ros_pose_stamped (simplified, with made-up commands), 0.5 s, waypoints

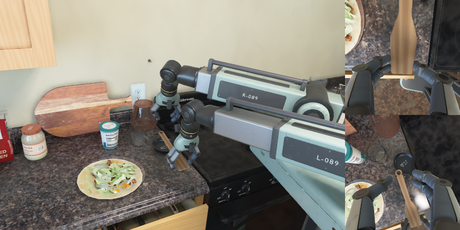R 392 -541 193, -5 -40 -91, -100 9 2, 42, tips 0 -30 145, 12 29 147, -12 29 147. L 367 -362 87, 3 -20 -98, -98 -18 1, 43, tips 0 30 145, 12 -31 147, -12 -30 146. Camera 640 440 707, -24 -86 -45, -97 25 5
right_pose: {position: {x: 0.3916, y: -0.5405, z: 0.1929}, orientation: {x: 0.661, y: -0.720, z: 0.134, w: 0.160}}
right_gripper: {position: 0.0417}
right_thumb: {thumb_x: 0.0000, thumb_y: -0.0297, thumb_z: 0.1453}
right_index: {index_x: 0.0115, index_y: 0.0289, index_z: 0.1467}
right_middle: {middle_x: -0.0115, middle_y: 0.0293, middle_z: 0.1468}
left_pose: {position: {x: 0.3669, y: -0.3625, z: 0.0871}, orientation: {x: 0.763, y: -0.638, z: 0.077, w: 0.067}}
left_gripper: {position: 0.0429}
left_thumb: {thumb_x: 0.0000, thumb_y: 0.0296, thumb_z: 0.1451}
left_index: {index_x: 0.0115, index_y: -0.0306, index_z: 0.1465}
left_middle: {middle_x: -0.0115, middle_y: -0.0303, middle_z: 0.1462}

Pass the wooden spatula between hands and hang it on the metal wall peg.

right_pose: {position: {x: 0.3925, y: -0.5411, z: 0.1936}, orientation: {x: 0.661, y: -0.720, z: 0.134, w: 0.160}}
right_thumb: {thumb_x: 0.0000, thumb_y: -0.0299, thumb_z: 0.1453}
right_index: {index_x: 0.0115, index_y: 0.0286, index_z: 0.1466}
right_middle: {middle_x: -0.0115, middle_y: 0.0298, middle_z: 0.1469}
left_pose: {position: {x: 0.3982, y: -0.4122, z: 0.0829}, orientation: {x: 0.673, y: -0.713, z: 0.145, w: 0.137}}
left_gripper: {position: 0.0283}
left_thumb: {thumb_x: 0.0000, thumb_y: 0.0140, thumb_z: 0.1404}
left_index: {index_x: 0.0115, index_y: -0.0179, index_z: 0.1435}
left_middle: {middle_x: -0.0115, middle_y: -0.0187, middle_z: 0.1434}
